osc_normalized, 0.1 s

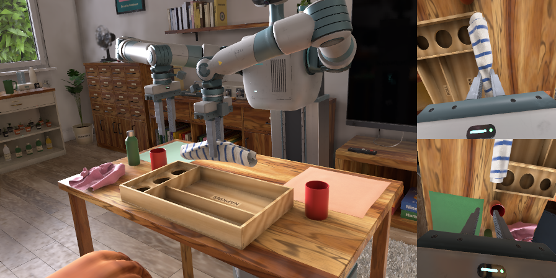R 522 -223 152, 0 0 -100, 100 0 0, 40. L 538 12 113, 0 0 -100, -100 0 0, 21. Base. Camera 1336 676 460, -72 -63 -28, -64 77 -6

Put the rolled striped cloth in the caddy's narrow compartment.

[0.004, 0.001, -0.002, 0.000, 0.000, 0.000, 0.38, 0.004, 0.001, -0.002, 0.000, 0.000, 0.000, 0.77, 0.024, -0.001, 0.000]
